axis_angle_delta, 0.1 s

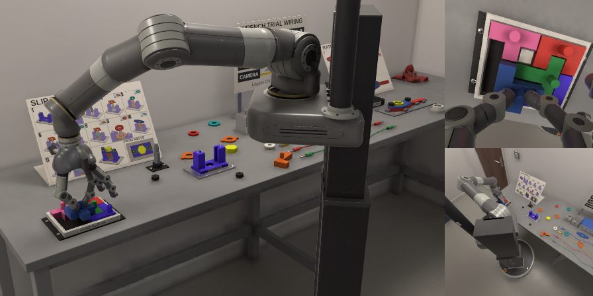R 639 125 877, -2 -3 -100, -55 -84 4, 10, tips 0 -17 176, 30 95 176, 0 16 178, -30 95 176. Base. Camera 34 1389 1582, 14 -92 -38, -99 -15 -1

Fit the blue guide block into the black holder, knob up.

position: -0.1 0.0 -0.4; gripper: 0.0; thumb: 0.0 0.6 -0.2; index: 0.0 0.0 0.0; middle: 0.0 -0.9 -0.3; ring: 0.0 0.0 0.0
base: 0.0 0.0 0.0
